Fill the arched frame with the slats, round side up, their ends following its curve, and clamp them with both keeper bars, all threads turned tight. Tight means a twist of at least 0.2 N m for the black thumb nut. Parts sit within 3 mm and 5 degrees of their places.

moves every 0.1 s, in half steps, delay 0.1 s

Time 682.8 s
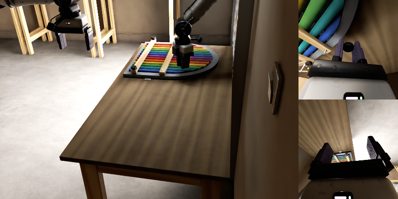C531 R430598508500600500403500523094e356552542 L529651575500600500556500417026e579540573

L457500516500396500500
L457500516500396500500
L457500516500396500500e489534513
L457500516500398500500
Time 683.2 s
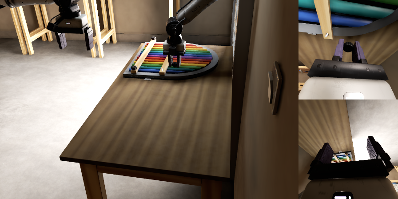C531 R431598508500600500403500523094e356552542 L520651578500600500598500481026e578547577

L458500514500398500500
L462502515500398500500
L464504514499406502500
L474510510499436502500
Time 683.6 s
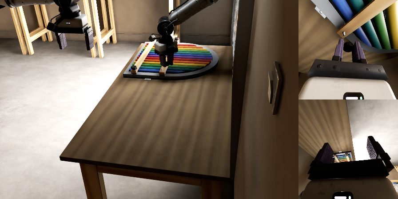C531 R431598508500600500403500523094e356552542 L511651581500600500583500556026e575555582

L484516505500466500500
L493514502500486500500
L497506501500496500500
hold
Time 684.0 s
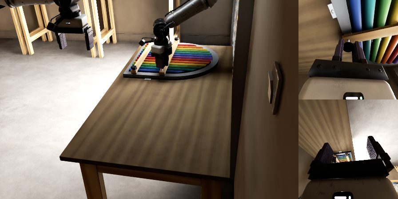C531 R430598508500600500403500523094e356552542 L506654583500600500560500580026e573560586

hold
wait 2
L500502500
L500506500
L498508499
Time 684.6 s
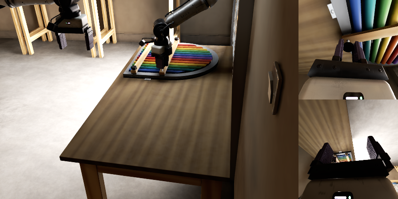C531 R431598508500600500403500523094e356552542 L507654583500600500560500580026e573560586

L498508499e495506494
L499506502
L500506500
L499508502
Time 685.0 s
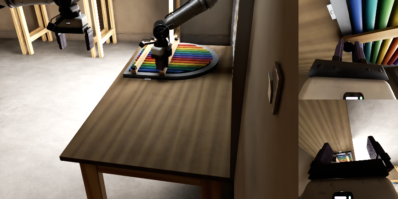C531 R430598508500600500403500523094e356552542 L506656583500600500560500580026e572561586

L500508500
L500508500500506500500
L500504500500546500500
L499500502500588500500
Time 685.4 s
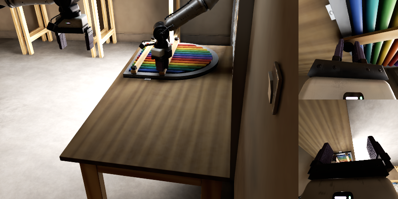C531 R431598508500600500403500523094e356552542 L506658583500600500562500579026e572562586

L499500502500606500500
L499500502500610500500e495496463
L500500500500610500500
L500500500500610500500
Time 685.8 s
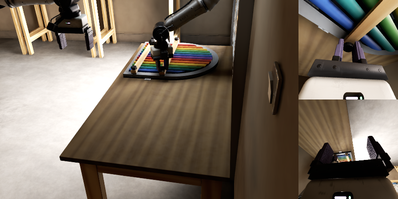C531 R431598508500600500403500523094e356552542 L506658583500600500599500516026e571561579

L500500500500608500500
L502500501500608500500
L502500501500610500500e490496465
L502500501500610500500
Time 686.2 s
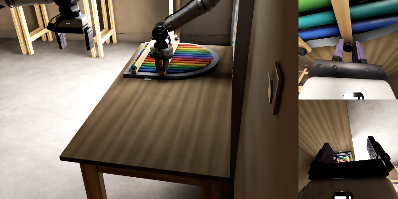C531 R430598508500600500403500523094e356552542 L506658583500600500579500438026e570561573

L502500501500610500500
L502500501500610500500
L502500501500608500500
L502500501500608500500e484498464
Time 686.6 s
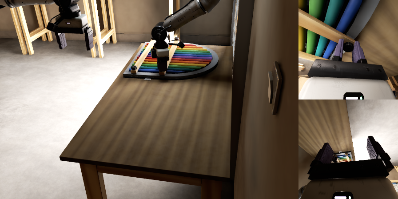C531 R430598508500600500403500523094e356552542 L506658583500600500506500400026e568560566

L502500501500610500500
L501500498500610500500
L501500498500610500500
L501500498500610500500
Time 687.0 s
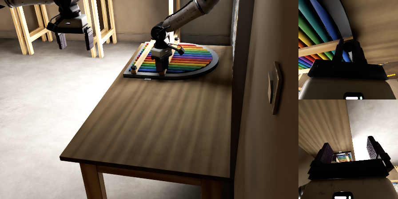C531 R430598508500600500403500523094e356552542 L506658583500600500430500428026e565559559

L501500498500610500500e488498479
L501500498500608500500e495500494
L501500498500608500500e499502502
L501500498500610500500e500500500
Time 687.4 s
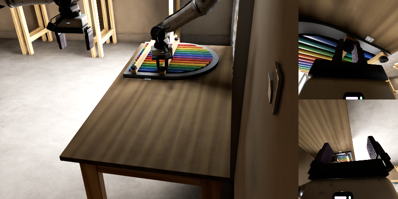C531 R430598508500600500403500523094e356552542 L506658583500600500400500503026e562559554

L501498498500610500500e498500499
L500496500500610500500e500498500
L500494500500610500500e503498503
L500492500500602500500
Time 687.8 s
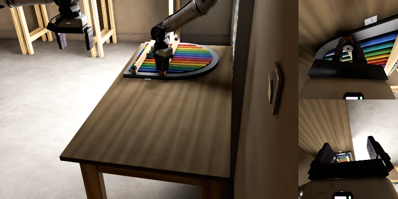C531 R430598508500600500403500523094e356552542 L506658583500600500435500576026e562559554

L500490500498564499500
hold
hold
hold
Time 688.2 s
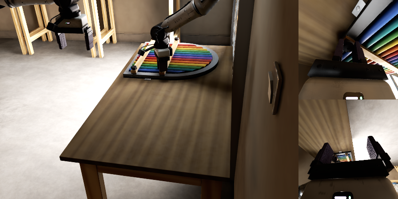C531 R430598508500600500403500523094e356552542 L506658583500600500479500598026e561559552

L500500500
hold
hold
hold
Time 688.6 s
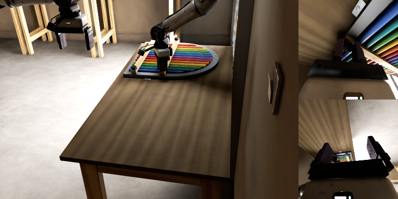C531 R431598508500600500403500523094e356552542 L506658583500600500479500598026e561559552

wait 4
L500500500500500500510
L500500500500500500507
hold
hold
hold
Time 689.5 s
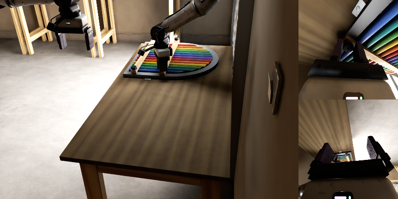C531 R430598508500600500403500523094e356552542 L506658583500600500479500598033e561559552

hold
L500500500500490500500
L500496500500450500500
L500492500500410500500
L500496500500394500500
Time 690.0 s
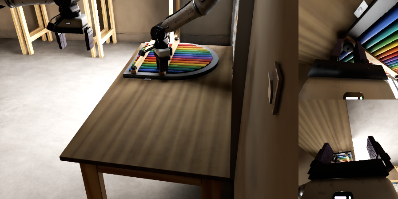C531 R430598508500600500403500523094e356552542 L506657583500600500463500593033e562559554

L500500500500390500500
L500502500500390500500
L502502501500392500500
L500502500500392500500
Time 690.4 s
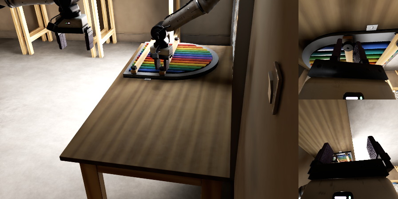C531 R430598508500600500403500523094e356552542 L506657583500600500407500536033e567559563

L500502500500390500500
L500502500498390499500
L500500500498392499500
L500500500500390500500e505502523
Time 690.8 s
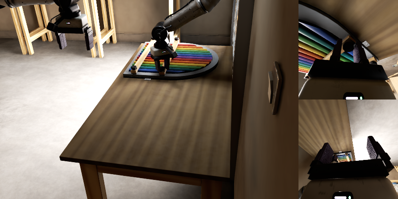C531 R430598508500600500403500523094e356552542 L507658583500600500411500455033e569560570

L500502500500390500500
L500502500500392500500
L499500502500392500500
L500500500500390500500
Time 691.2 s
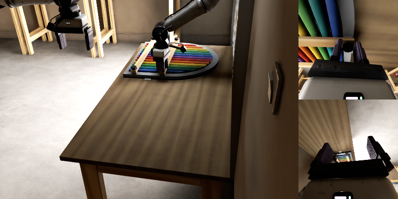C531 R430598508500600500403500523094e356552542 L507658583500600500473500404033e570561576

L498500499498390499500
L500500500498390499500
L500500500500390500500
L500500500500392500500e504504528
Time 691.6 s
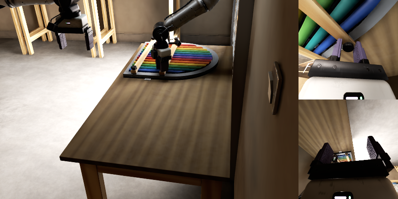C531 R430598508500600500403500523094e356552542 L506658583500600500554500416033e571562583

L500500500500392500500
L500500500500390500500
L500500500500390500500
L500500500498390499500
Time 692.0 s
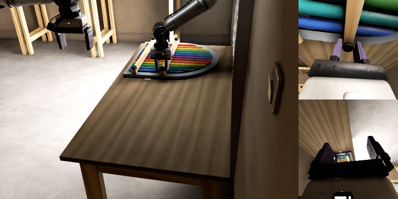C531 R430598508500600500403500523094e356552542 L507658583500600500599500483033e572563591

L500500500498402499483e498504539
L499500502500442500500
hold
hold
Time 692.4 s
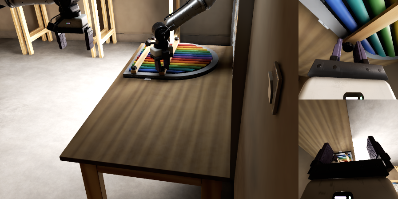C531 R430598508500600500403500523094e356552542 L507658583500600500588500548033e571564598

hold
hold
L500500500500510500500
L500500500500550500500
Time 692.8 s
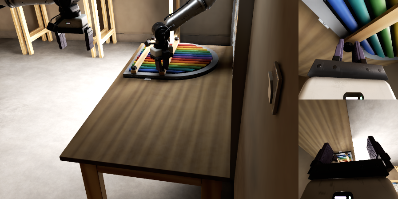C531 R430598508500600500403500523094e356552542 L506658583500600500587500549025e571564599

L500500500500590500500
L500500500500608500500
L500500500500610500500
L500500500500610500500
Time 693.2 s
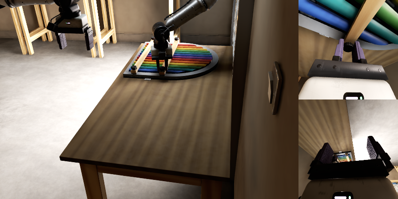C531 R431598508500600500403500523094e356552542 L506658583500600500600500494025e572563592

L500500500500610500500
L500500500500610500500
L500500500500608500500e496494459
L500500500500608500500
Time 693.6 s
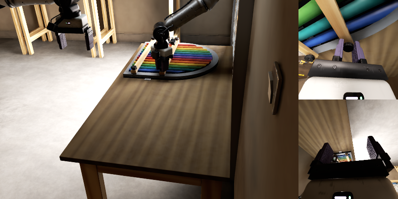C531 R431598508500600500403500523094e356552542 L506658583500600500562500421025e571562584

L500500500500610500500
L500500500500610500500
L500500500500608500500
L500500500500610500500
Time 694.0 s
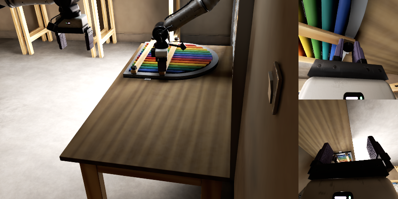C531 R431598508500600500403500523094e356552542 L506658583500600500483500401025e570561576

L500500500500610500500
L500500500500610500500
L500500500501608498500
L500500500501608498500
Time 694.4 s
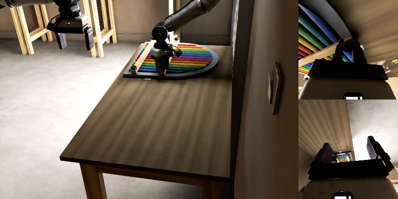C531 R430598508500600500403500523094e356552542 L506658583500600500416500446025e569560570

L500500500500610500500e487496462
L500500500500610500500
L500500500500610500500
L500500500500608500500
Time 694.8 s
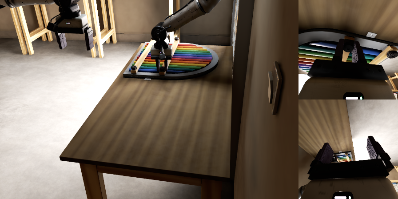C531 R430598508500600500403500523094e356552542 L506658583500600500404500527025e566560563

L500500500500608500500
L500500500500610500500
L500500500500600500500e486500477
L500500500500558500500
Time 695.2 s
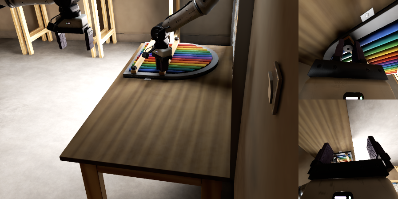C531 R431598508500600500403500523094e356552542 L506658583500600500455500589025e563559555

hold
L500500500500502500500
hold
L500500500500500500510
L500500500500500500507
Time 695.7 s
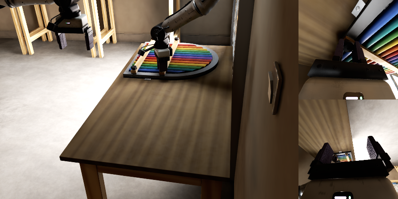C531 R431598508500600500403500523094e356552542 L506658583500600500480500598025e562559554

hold
hold
L500500500500490500500
L500500500500450500500
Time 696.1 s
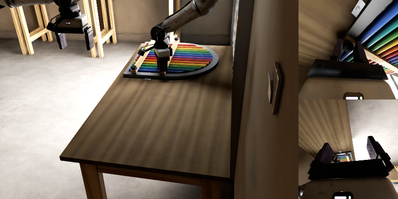C531 R430598508500600500403500523094e356552542 L506658583500600500479500598032e562559554

L502500501500408500500
L502500501500392500500
L500500500500392500500
L498500499500392500500
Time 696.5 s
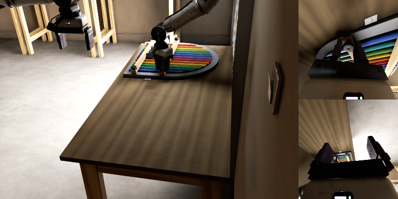C531 R431598508500600500403500523094e356552542 L507658583500600500423500563032e565560560

L500500500500390500500
L502500501500390500500
L500500500500390500500
L500500500500390500500
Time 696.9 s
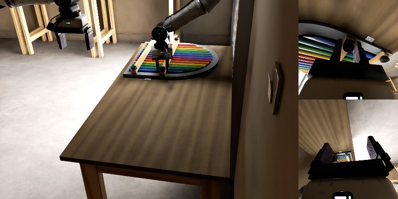C531 R431598508500600500403500523094e356552542 L507658583500600500401500485032e568560568

L500500500500392500500
L500500500501392498500
L500500500501390498500
L500500500498390499500
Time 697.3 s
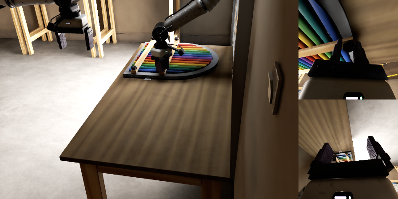C531 R431598508500600500403500523094e356552542 L507658583500600501445501417032e570561575

L500500500498392499500
L499500502500392500500e505502525
L498500499500390500500
L499500497500390500500
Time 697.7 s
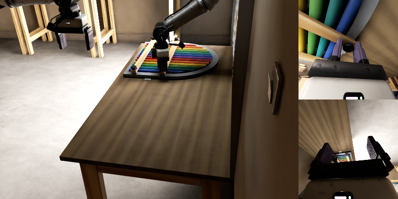C531 R430598508500600500403500523094e356552542 L507658583500600500525500403032e571562581

L499500502500390500500
L501500503498392499500
L500500500498392499500
L500500500500390500500
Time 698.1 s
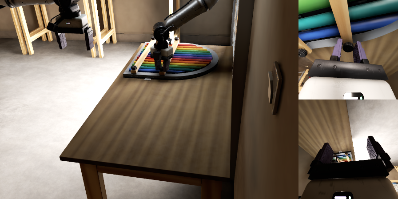C531 R431598508500600500403500523094e356552542 L507658583500600500588500453032e572563589

L500500500500390500500e499504537
L500500500500392500500
L500500500500392500500
L500500500500390500500
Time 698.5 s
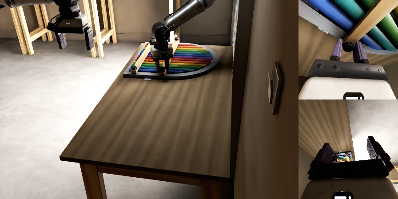C531 R430598508500600500403500523094e356552542 L506658583500600500594500534032e571564598

L500500500498400499484
L500500500498442499500
L500500500500482500500
hold
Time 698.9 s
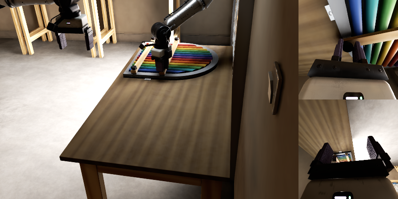C531 R430598508500600500403500523094e356552542 L506658583500600500560500580026e569566610

hold
hold
L503500499500512500500
L501500498500552500500e510494463
L501500498498590499500
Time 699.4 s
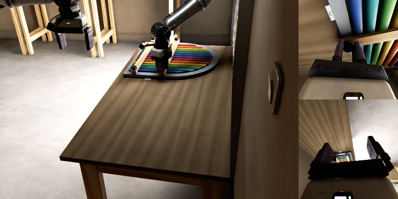C531 R430598508500600500403500523094e356552542 L506658583500600500562500578026e569566609

L501500498500608500500
L501500498500612500500
L501500498500610500500
L501500498500610500500
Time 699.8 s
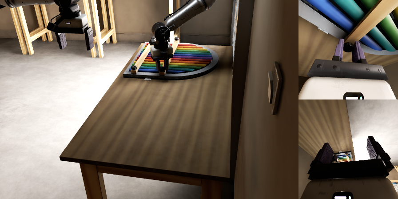C531 R431598508500600500403500523094e356552542 L506658583500600500599500515026e571564597

L501500498500612500500e501492450
L500500500500612500500
L500500500500610500500
L500500500500610500500
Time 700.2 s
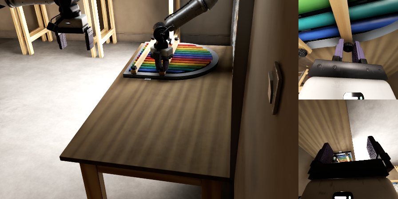C531 R431598508500600500403500523094e356552542 L507658583500600500577500436026e572563587

L500500500500610500500
L500500500500610500500
L500500500500610500500
L500500500500610500500
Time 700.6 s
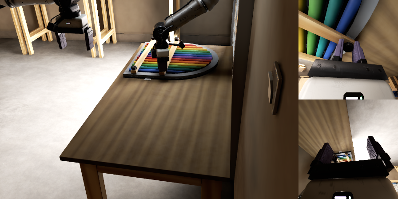C531 R430598508500600500403500523094e356552542 L507658583500600500504500400026e571562580

L500500500500610500500
L500500500500610500500
L500500500500608500500e491498463
L500500500500608500500
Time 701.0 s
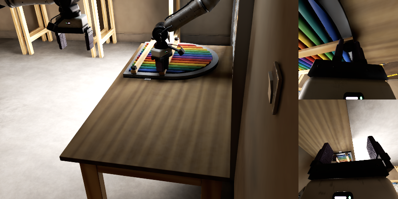C531 R430598508500600500403500523094e356552542 L507658583500600500429500430026e570561574

L499500502500610500500
L499500502500610500500
L499500502501610498500
L500500500501610498500
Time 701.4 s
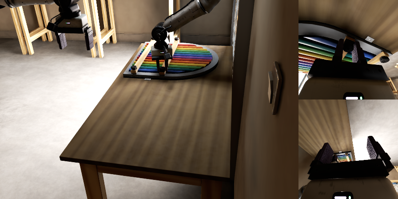C531 R430598508500600500403500523094e356552542 L506658583500600500400500506026e568560567

L500500500500610500500
L502500501500608500500
L502500501500608500500e479496460
L502500501500600500500
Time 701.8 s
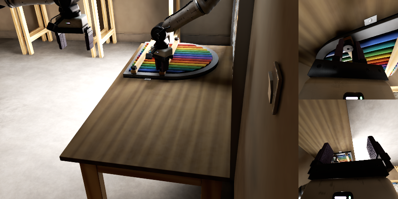C531 R430598508500600500403500523094e356552542 L506658583500600500437500578026e565560560

L502500501500560500500
hold
hold
L502500501500498500510
